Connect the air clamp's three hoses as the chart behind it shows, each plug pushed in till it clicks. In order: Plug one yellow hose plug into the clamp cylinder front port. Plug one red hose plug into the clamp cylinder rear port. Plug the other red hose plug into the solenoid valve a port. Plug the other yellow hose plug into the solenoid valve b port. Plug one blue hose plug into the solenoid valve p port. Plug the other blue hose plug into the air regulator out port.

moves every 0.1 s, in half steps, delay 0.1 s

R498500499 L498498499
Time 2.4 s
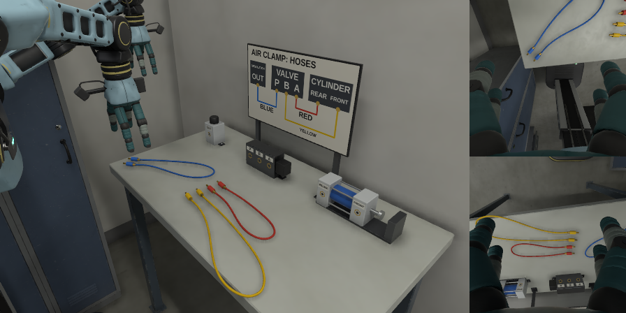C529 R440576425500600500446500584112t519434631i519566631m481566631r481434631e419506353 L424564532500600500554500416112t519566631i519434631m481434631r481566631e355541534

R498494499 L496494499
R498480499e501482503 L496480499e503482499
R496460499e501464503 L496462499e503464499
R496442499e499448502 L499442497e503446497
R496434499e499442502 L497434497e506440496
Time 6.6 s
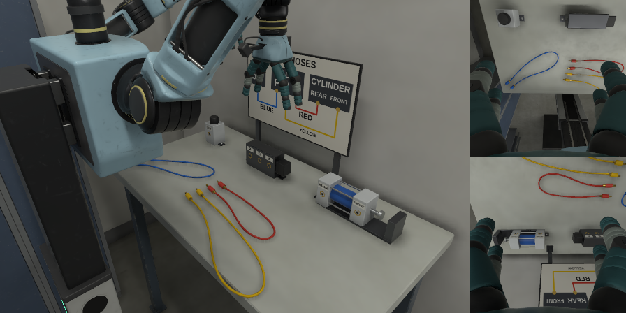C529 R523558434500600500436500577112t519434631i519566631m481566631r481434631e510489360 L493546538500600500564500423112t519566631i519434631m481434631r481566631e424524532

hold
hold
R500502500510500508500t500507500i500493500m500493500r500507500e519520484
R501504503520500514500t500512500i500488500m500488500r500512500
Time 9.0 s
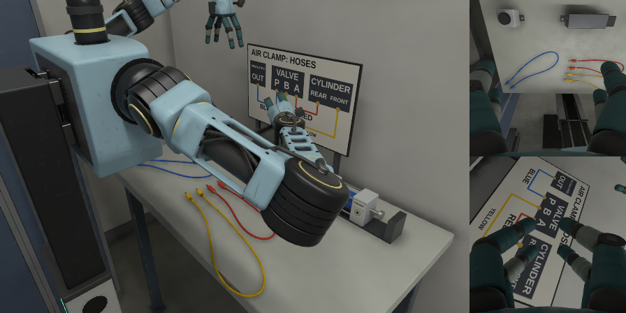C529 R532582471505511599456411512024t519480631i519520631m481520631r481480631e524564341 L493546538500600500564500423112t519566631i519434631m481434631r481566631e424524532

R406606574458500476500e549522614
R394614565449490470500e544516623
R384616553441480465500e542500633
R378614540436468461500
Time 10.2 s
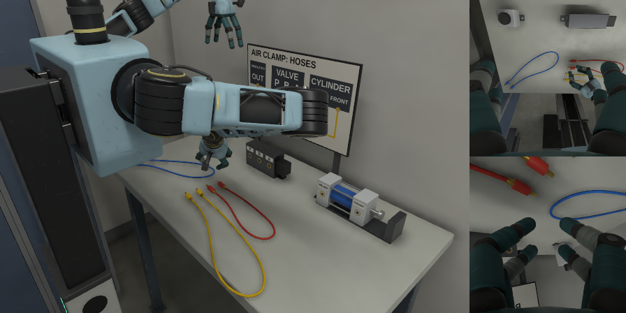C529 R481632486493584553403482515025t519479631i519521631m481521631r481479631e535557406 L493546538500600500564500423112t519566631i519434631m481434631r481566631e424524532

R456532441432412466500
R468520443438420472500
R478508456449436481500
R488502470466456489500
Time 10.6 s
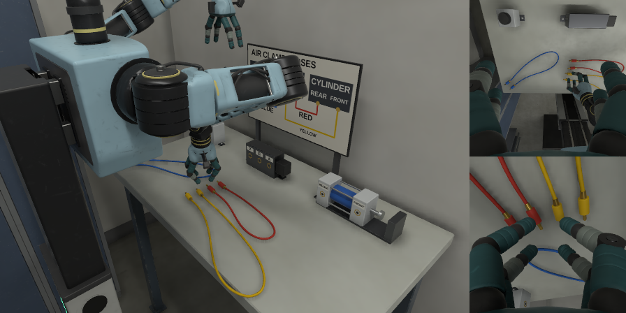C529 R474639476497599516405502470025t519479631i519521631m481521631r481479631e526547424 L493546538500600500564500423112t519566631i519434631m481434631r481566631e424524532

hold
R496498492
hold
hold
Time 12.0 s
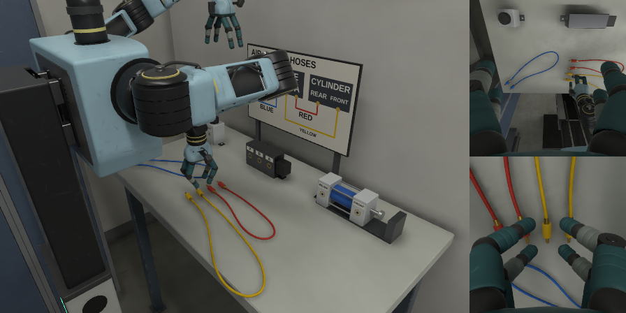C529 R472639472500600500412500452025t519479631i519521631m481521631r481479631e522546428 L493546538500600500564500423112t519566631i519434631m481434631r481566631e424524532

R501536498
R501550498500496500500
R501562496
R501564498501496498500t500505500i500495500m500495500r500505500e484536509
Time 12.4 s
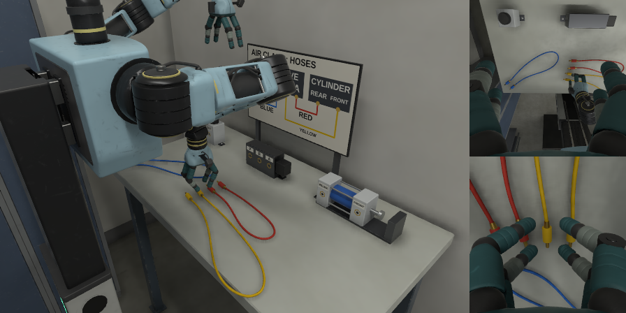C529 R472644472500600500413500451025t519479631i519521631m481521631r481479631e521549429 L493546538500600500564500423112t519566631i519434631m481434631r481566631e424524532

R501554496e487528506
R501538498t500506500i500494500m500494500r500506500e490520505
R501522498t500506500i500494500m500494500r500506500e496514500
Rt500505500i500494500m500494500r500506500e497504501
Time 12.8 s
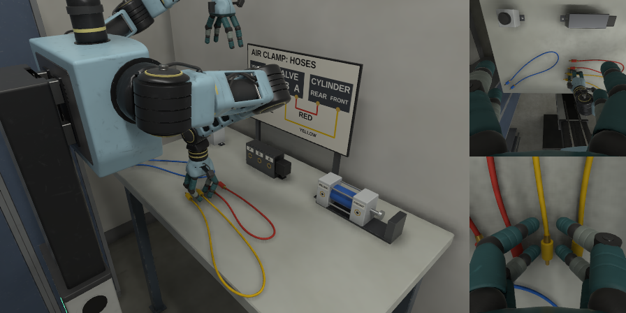C529 R473653472500600500414500450016t519484631i519516631m481516631r481484631e519554430 L493546538500600500564500423112t519566631i519434631m481434631r481566631e424524532

Rt500506500i500495500m500499500r500501500
Rt500506500i500494500
Rt500506500i500494500
Rt500506500i500494500
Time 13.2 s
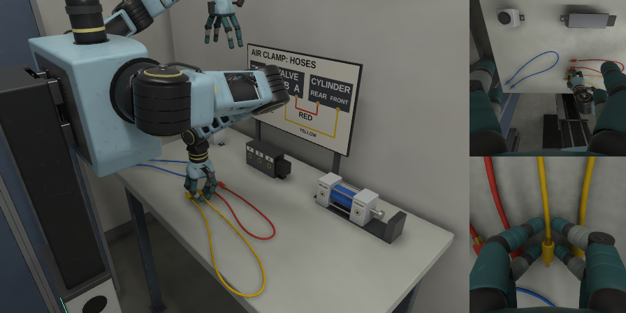C529 R473654472500600500414501450004t519490632i519511631m481515631r481485632e518554430 L493546538500600500564500423112t519566631i519434631m481434631r481566631e424524532

Rt500507499i500493499
R500506496t500508497i500490496m500491497r500509497
Rt500519490i500473485m500474488r500526488
Rt500528482i500461471m500462475r500539475
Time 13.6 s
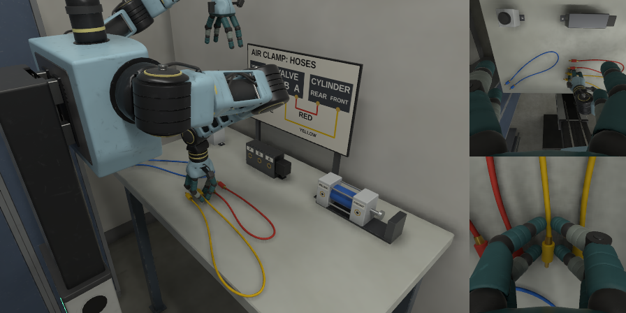C529 R473653473501600500414501450003t519491633i519511633m481515631r481485631e518554430 L493546538500600500564500423112t519566631i519434631m481434631r481566631e424524532

Rt500531478i500457466m500459470r500541470
Rt500531479i500458467m500460471
hold
hold
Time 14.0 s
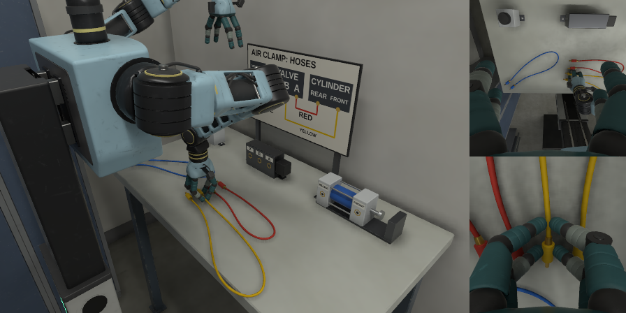C529 R473653473501600500414501450001t519492632i519509632m481513631r481488631e518554430 L493546538500600500564500423112t519566631i519434631m481434631r481566631e424524532

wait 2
R502490494
R505468491499504502500
R518428485499518502500
R535394475499532502500
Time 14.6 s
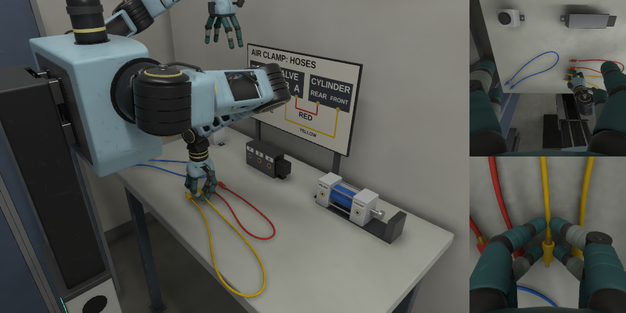C529 R473651472501600500413500451001t519492632i519509632m481513631r481488631e519553430 L493546538500600500564500423112t519566631i519434631m481434631r481566631e424524532

R568392455500544500500
R599412435500552500500e576430400
R624446420500554500500e574448383
R638474411497556501500e566464371
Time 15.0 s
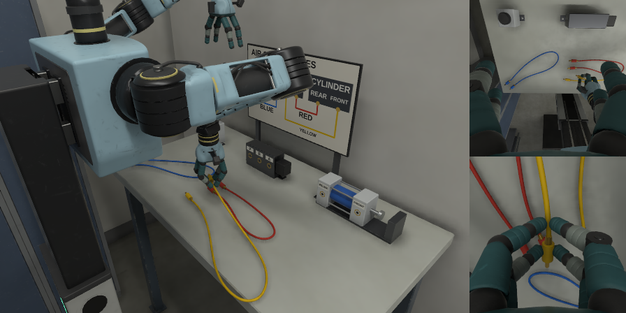C529 R484635465500600500404500472001t519492632i519509632m481513631r481488631e529543420 L493546538500600500564500423112t519566631i519434631m481434631r481566631e424524532

R641492408497554501500e555474365
R642500406497554501500e545498352
R642502406498554499500e534512346
R644504407498556499500e520530339
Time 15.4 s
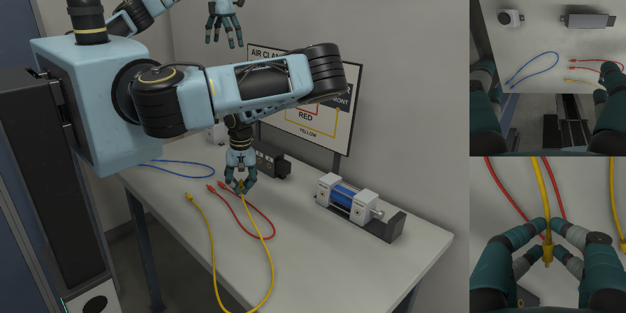C529 R507634451499600500400499502001t518492632i519509632m481512631r481488631e539538398 L493546538500600500564500423112t519566631i519434631m481434631r481566631e424524532

R645504405498556499500
R645506405498556499500
R644504407498554499500e484520383 Le505504498
R644504407498554499500e480518401
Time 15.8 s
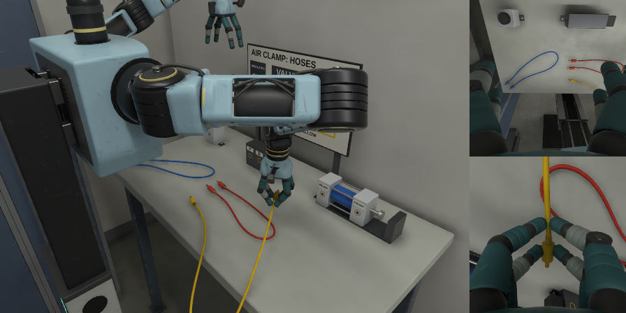C529 R531634437499600500405499532001t518492632i519509632m481512631r481488631e541541373 L493546537500600500564500423112t519566631i519434631m481434631r481566631e424524532

R645506409498554499500
R644508413499554497500
R639528437499554497500
R627546464499550497500
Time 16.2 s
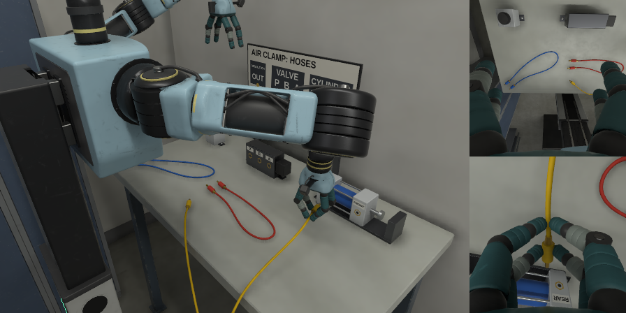C529 R554636423498600500419498559001t518492632i519509632m481512631r481488631e538544358 L493546537500600500564500423112t519566631i519434631m481434631r481566631e424524532

R596552493499536497500
R564546511499520497500
R531528514
R512514509
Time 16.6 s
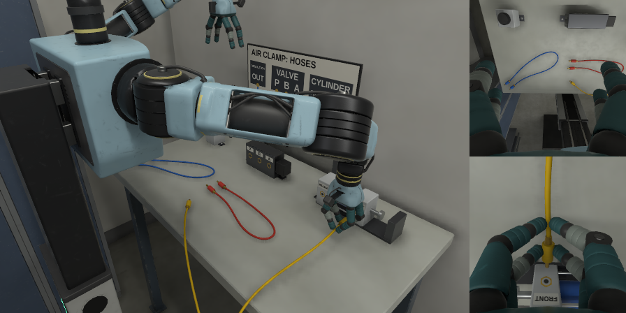C529 R570644421498600500432499573001t518492632i519509632m481512631r481488631e539548362 L494546538500600500564500423112t519566631i519434631m481434631r481566631e424524532

hold
hold
hold
hold
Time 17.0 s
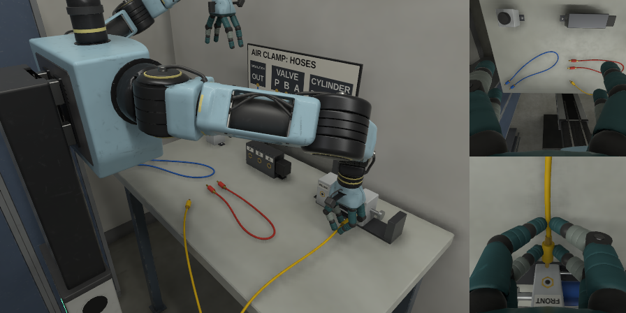C529 R570645421499600500432499574001t518492632i519509632m481512631r481488631e539549365 L493546537500600500564500423112t519566631i519434631m481434631r481566631e424524532

hold
R497498501
R495496502
hold
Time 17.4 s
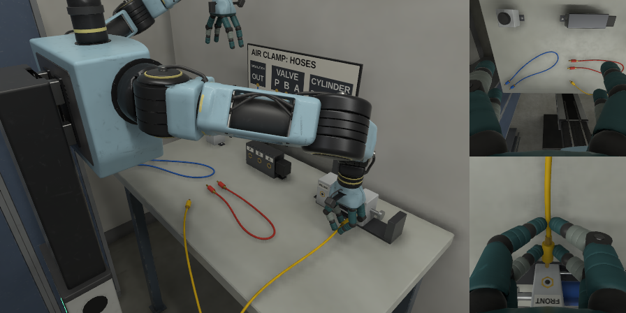C529 R571645421499600500432499574001t518492632i519509632m481512631r481488631e539549365 L493546537500600500564500423112t519566631i519434631m481434631r481566631e424524532

hold
hold
hold
R509496510499502502500
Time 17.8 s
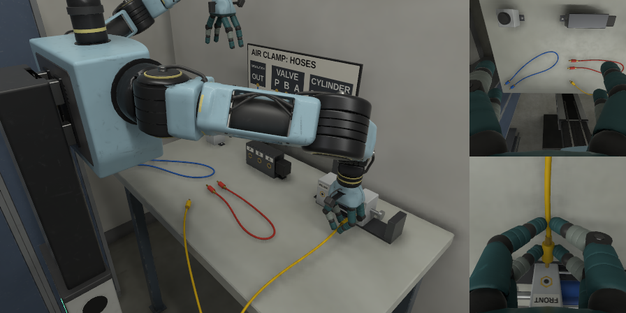C529 R570645422499600500432500574001t518492632i519509632m481512631r481488631e539549365 L493546537500600500564500423112t519566631i519434631m481434631r481566631e424524532

R519494518497502501500
R525494524
R525496524
R520496520
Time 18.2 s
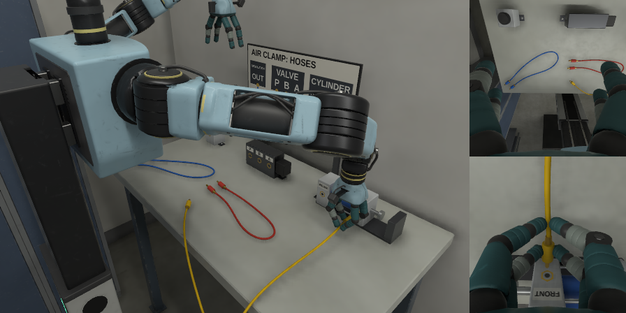C529 R573644424498600499433500574001t518492632i519509632m481512631r481488631e540549368 L493546537500600500564500423112t519566631i519434631m481434631r481566631e424524532

R517498517
R516498515
R519498518e504504536
R521498518
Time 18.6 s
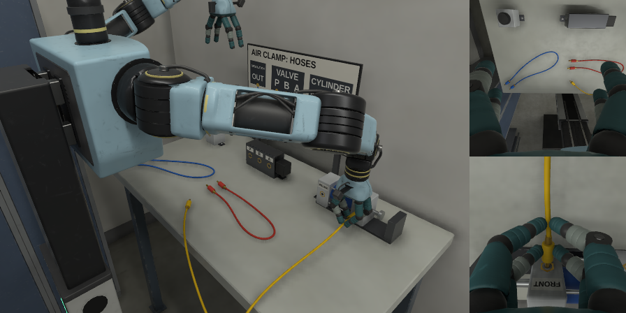C529 R577644427498600498433500574001t518492632i519509632m481512631r481488631e540550372 L493546537500600500564500423112t519566631i519434631m481434631r481566631e424524532

R524496522
R520498516
R515498512
R500500500
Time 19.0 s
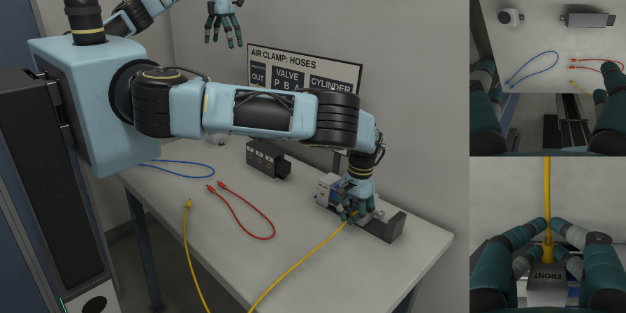C529 R579644429498600498433500574001t518492632i519509632m481513631r481488631e541551377 L493545537500600500564500423112t519566631i519434631m481434631r481566631e425524532

R489498494
R488498491
hold
hold
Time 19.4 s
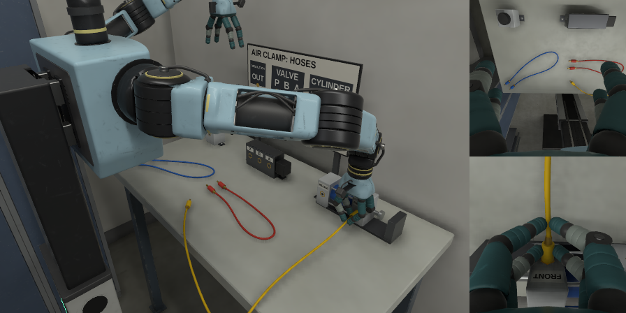C529 R579644429498600499433500574001t518492632i519509632m481512631r481488631e541551375 L494546538500600500564500423112t519566631i519434631m481434631r481566631e425524532

hold
hold
hold
R494498498t500527482i500462472m500464475r500537474
R496498499t500513491i500479487m500479488r500521488
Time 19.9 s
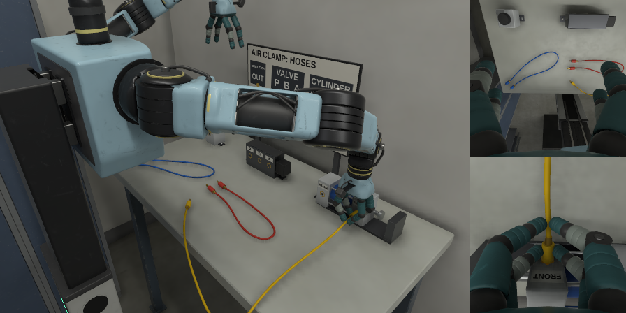C529 R579644429499600499433500574001t518492632i519509632m481512631r481488631e541550374 L494546538500600500564500423112t519566631i519434631m481434631r481566631e424524532

R496498499t500494498i500502497m500500498r500500498
Rt500488499i500511499m500508500r500492500
Rt500487500i500513500m500509500r500491500
Rt500491501m500509501r500492500
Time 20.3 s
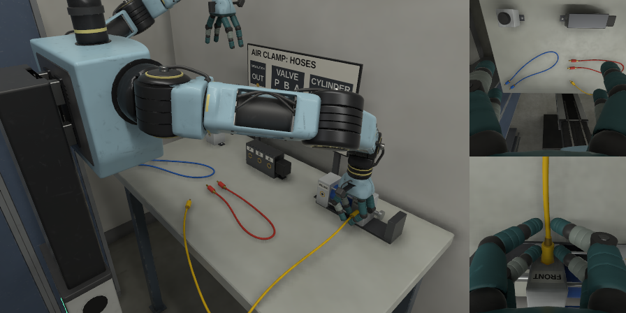C529 R579644429498600499433500574013t518484630i519514630m481516630r481484631e541550375 L493546537500600500564500423112t519566631i519434631m481434631r481566631e424524532

Rt500497501i500505501m500504501r500496501
Rm500500501r500499500
Rt500501500m500499500r500501500
Ri500499500
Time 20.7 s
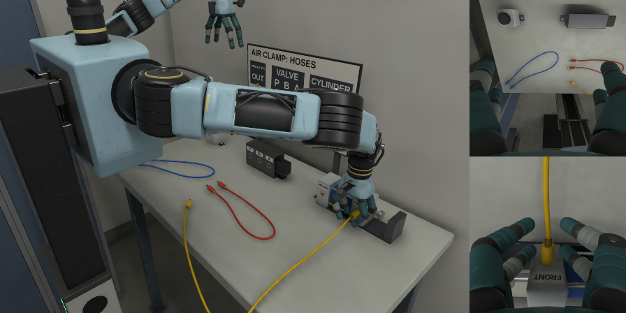C529 R579644429498600499433500574027t518479631i519521631m481522631r481478631e541550375 L493546537500600500564500423112t519566631i519434631m481434631r481566631e424524532

R496490499
R493474495
R476452502500492500500
R448428513500476500500
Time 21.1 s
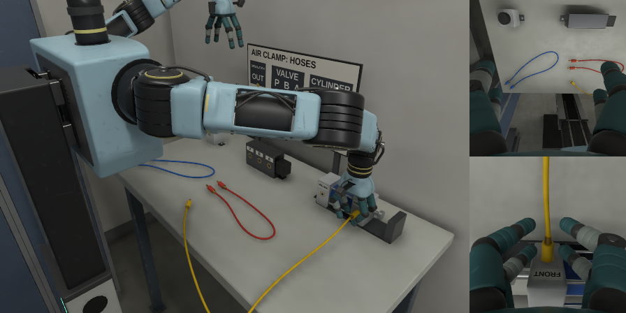C529 R578642429498600499433500574025t518479631i519521631m481521631r481479631e541550374 L493546537500600500564500423112t519566631i519434631m481434631r481566631e424524532

R416426535500458500500e500458478
R389442557500444500500e502466505
R371466576500438500500e505478532
R361484587500434500500e506488552
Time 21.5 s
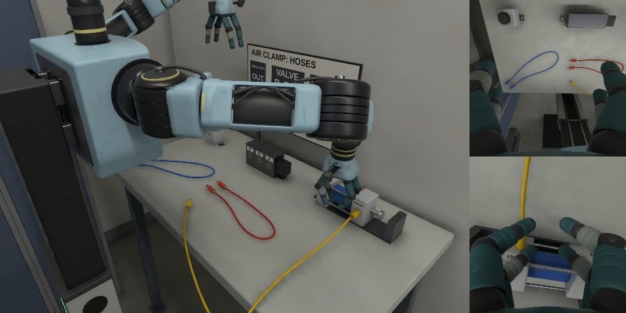C529 R566632434499600499418500558025t518479631i519521631m481521631r481479631e541544370 L493546537500600500564500423112t519566631i519434631m481434631r481566631e424524532

R359494590500434500500e505494566
R359498590501432503500
R359498590501432503500
R357498590501432503500
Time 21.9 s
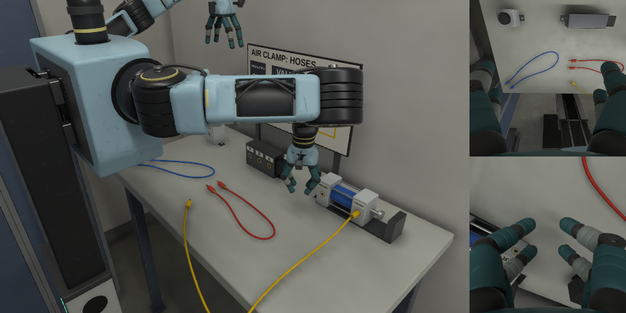C529 R544631449500600498403501524025t518479631i519521631m481521631r481479631e541542379 L493546538500600500564500423112t519566631i519434631m481434631r481566631e424524532

R357498590502434501500e488504607
R357500590502434501500
R359500590502434501500
R359500590502434501500
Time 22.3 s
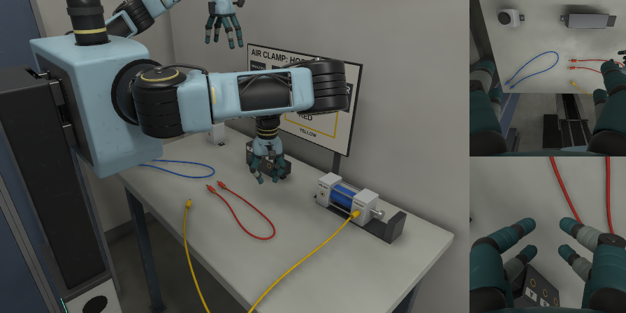C529 R521631464501600499401501487025t518479631i519521631m481521631r481479631e540543395 L493546538500600500564500423112t519566631i519434631m481434631r481566631e424524532

R363508587502434501500e451518614
R368524583503436503500e441526610
R389536569503444503500
R418542548504456501500
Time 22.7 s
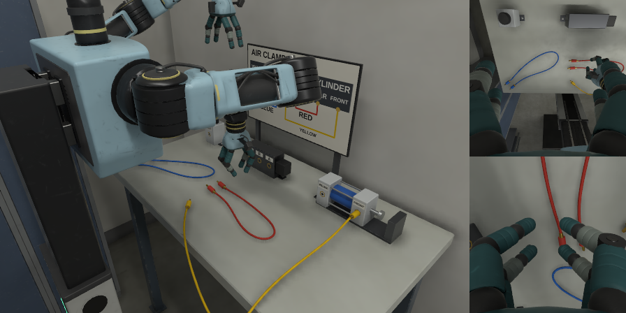C529 R499633478501600499412500452025t518479631i519521631m481521631r481479631e532546414 L493546538500600500564500423112t519566631i519434631m481434631r481566631e424524532

R452534527502472501500
hold
R493508502
hold
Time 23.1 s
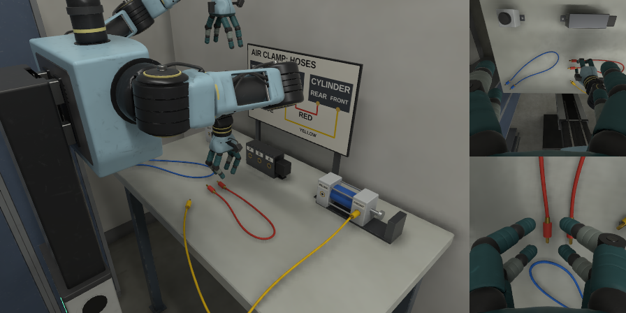C529 R491638483500600499421500439025t518479631i519521631m481521631r481479631e526550423 L493546538500600500564500423112t519566631i519434631m481434631r481566631e424524532

hold
hold
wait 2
R501498496
R502498494
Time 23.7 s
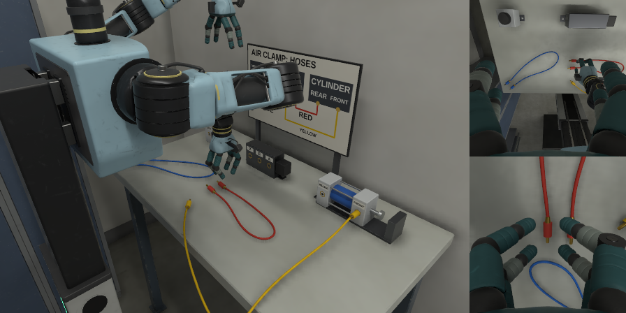C529 R491638483500600500421500439025t518479631i519521631m481521631r481479631e526550423 L493546538500600500564500423112t519566631i519434631m481434631r481566631e424524532

hold
hold
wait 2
R499508497
R499518497
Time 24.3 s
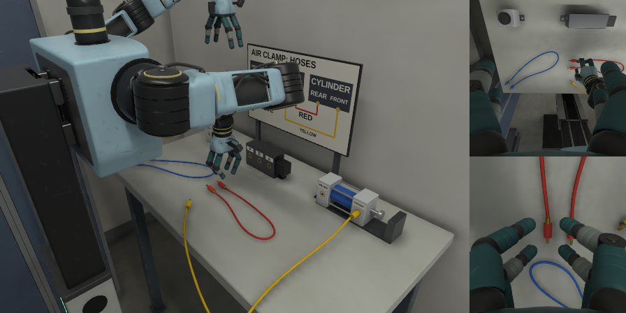C529 R491638483500600500421500439025t518479631i519521631m481521631r481479631e526550423 L493546538500600500564500423112t519566631i519434631m481434631r481566631e424524532

R499536497
R499552497502502501500
R499564497
R499566497503502499500t500505500i500495500m500495500r500505500
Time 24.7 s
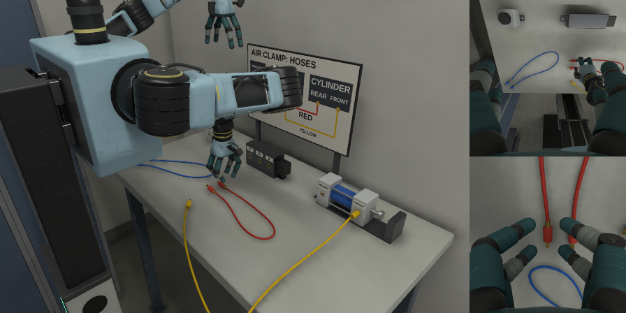C529 R491643483500600500421500439025t518479631i519521631m481521631r481479631e525553424 L493546538500600500564500423112t519566631i519434631m481434631r481566631e424524532

R499556497
R500540496t500505500i500495500m500495500
R500522496t500505500i500495500m500495500r500505500
Rt500505500i500495500m500495500r500505500
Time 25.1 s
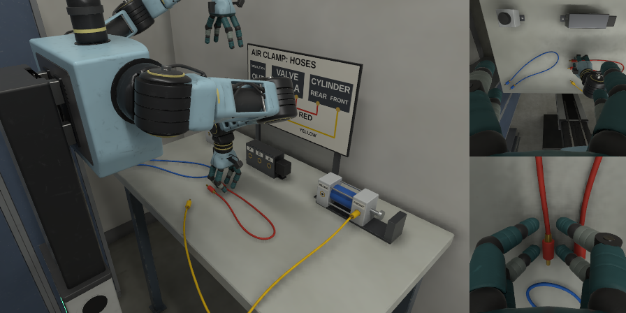C529 R491653483500600500420500439016t518484631i519516631m481517631r481483631e523559424 L493546538500600500564500423112t519566631i519434631m481434631r481566631e424524532

R499502497t500505500i500495500m500495500
Rt500505500i500495500m500501500r500499500
Rt500505500i500495500m500501500r500499500
Rt500505500i500495500
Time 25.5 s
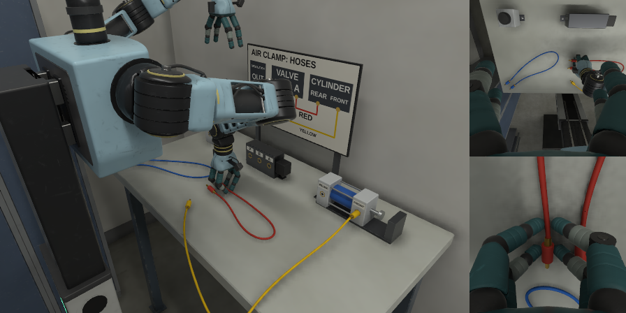C529 R491654483500600501420501439005t518489631i519511631m481514631r481485632e522560424 L493546538500600500564500423112t519566631i519434631m481434631r481566631e424524532

Rt500506500i500495500
Rt500507500i500494500
Rt500507497i500491496m500492497r500508497
Rt500519490i500473485m500475488r500526488
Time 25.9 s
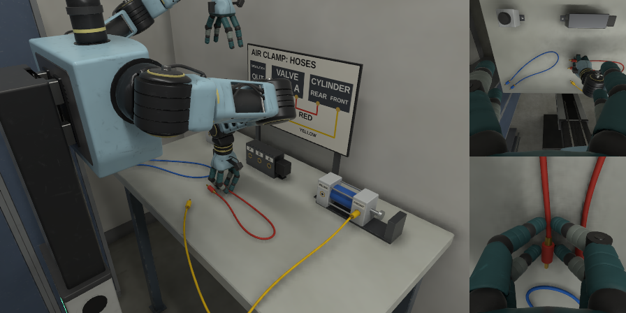C529 R491653483501600500420501439003t518491633i519511633m481516631r481484631e522560424 L493546538500600500564500423112t519566631i519434631m481434631r481566631e424524532

Rt500528481i500460471m500462476r500538476
Rt500532478i500457466m500459471r500540471
Rt500531479
Ri500458467r500539472
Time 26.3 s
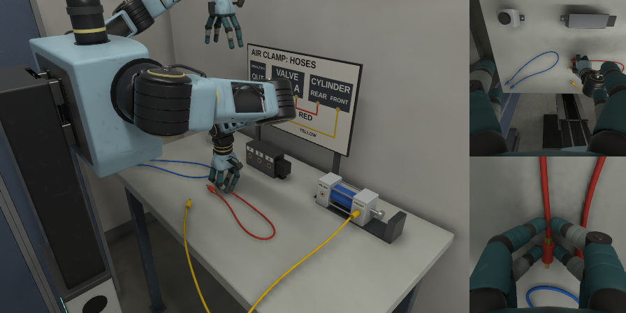C529 R491653483501600501420501439002t518491632i519509632m481512630r481488630e522560425 L493546538500600500564500423112t519566631i519434631m481434631r481566631e424524532

Rm500461472
hold
R500492496
R502476494
R511444489500516500500e523460485
R520408480500538500500e535440475
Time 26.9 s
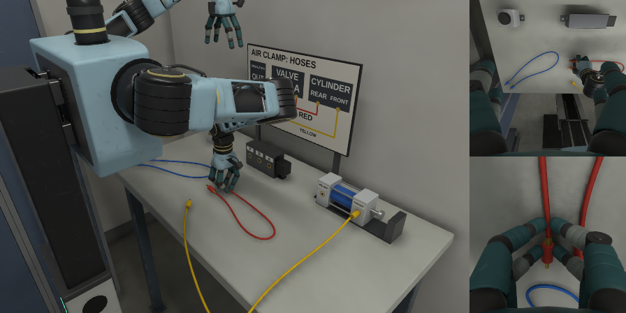C529 R492652483500600501420501440002t518491632i519509632m481512630r481488630e523559424 L493546538500600500564500423112t519566631i519434631m481434631r481566631e424524532

R542398462500560500500
R567404442497570501500
R591432423497576501500
R607462410497576501500
